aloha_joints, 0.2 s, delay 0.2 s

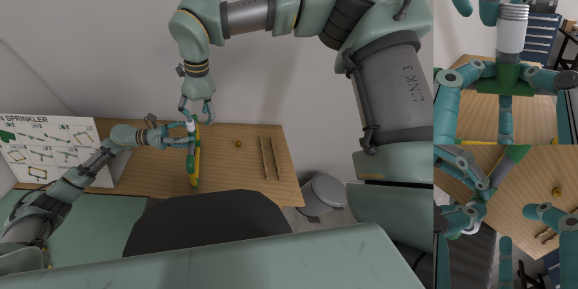R joints 117 12 -106 95 -93 92 -45, 469 0 276, 2 1 -100, 8 -100 -1, 49, tips 0 -34 147, 28 16 147, -27 16 147. L joints 38 41 -46 100 -61 63 -151, 448 43 202, -7 -100 -3, -83 4 56, 29, tips 0 23 146, 20 -7 146, -20 -12 145. Torso joints 377. Base. Head -7 53. Camera 99 -7 603, 60 -7 -80, -12 -99 0
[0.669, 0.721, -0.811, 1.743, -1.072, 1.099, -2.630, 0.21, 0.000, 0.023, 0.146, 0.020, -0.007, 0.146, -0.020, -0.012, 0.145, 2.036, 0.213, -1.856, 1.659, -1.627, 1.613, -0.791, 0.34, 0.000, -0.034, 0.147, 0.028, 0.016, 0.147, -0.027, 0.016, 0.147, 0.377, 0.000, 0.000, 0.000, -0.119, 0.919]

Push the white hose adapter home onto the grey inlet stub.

[0.669, 0.726, -0.808, 1.741, -1.071, 1.102, -2.632, 0.10, -0.001, -0.010, 0.127, -0.021, 0.011, 0.113, 0.020, 0.013, 0.108, 1.900, 0.365, -1.974, 1.712, -1.733, 1.485, -0.952, 0.33, 0.000, -0.032, 0.147, 0.028, 0.016, 0.147, -0.027, 0.016, 0.147, 0.376, 0.000, 0.000, 0.000, -0.121, 0.919]
